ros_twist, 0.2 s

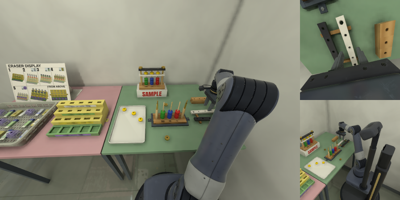R 496 -255 67, 0 0 -100, 100 5 0, 41. Base. Camera 26 150 539, 76 -3 -65, -3 -100 0

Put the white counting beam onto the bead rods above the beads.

twist: {linear: {x: -0.002, y: 0.004, z: -0.081}, angular: {x: 0.00, y: 0.00, z: 0.00}}
gripper: {position: 0.041}
cmd_vel: {linear: {x: 0.000, y: 0.000}, angular: {z: 0.00}}
